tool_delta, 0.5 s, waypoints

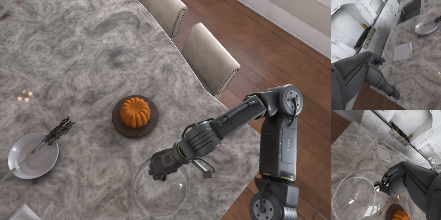R 37 723 170, 0 100 0, -95 0 -32, 13, tips 13 29 104, 18 55 105, 3 53 106, -10 49 102, -23 51 92. L -118 651 -114, 0 100 0, 100 0 0, 81, tips 13 10 103, 18 -89 104, 3 -90 105, -11 -90 102, -24 -88 86. Camera 1009, 5 88 47, 100 -6 0

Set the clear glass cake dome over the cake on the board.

R338499427499500539487t501517493i499489496m501493497r500501500l500500500 L499500500500500500500
